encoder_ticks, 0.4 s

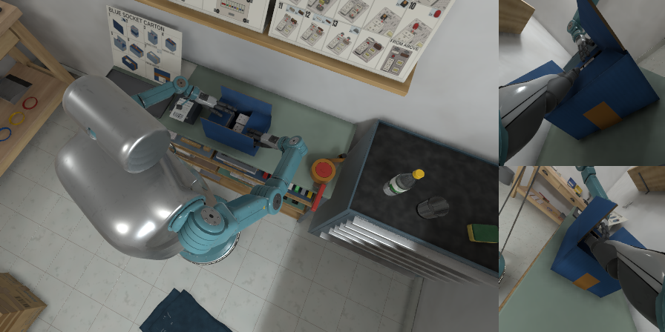R joints 42 10 -37 46 81 -74 -93, 465 -63 914, -3 22 -98, -14 97 22, 29, tips 56 104 74, 28 142 98, 4 154 101. L joints 11 33 -18 77 93 -53 -80, 434 225 906, 17 -32 -93, -45 81 -36, 28, tips 55 -104 74, 27 -143 97, 2 -151 105. Torso joints 477. Base. Camera 63 -387 2072, 23 25 -94, 71 -70 -1
2527,2159,1625,2569,2975,1202,993,29,56,104,74,28,142,98,4,154,101,2170,2423,1849,2927,3111,1441,1140,28,55,-104,74,27,-143,97,2,-151,105,477,0,0,2048

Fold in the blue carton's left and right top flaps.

2528,2158,1622,2566,2971,1205,992,28,56,104,75,26,143,99,3,151,105,2271,2334,1821,2788,3124,1407,1053,28,55,-104,74,27,-143,97,4,-151,103,477,0,0,2048
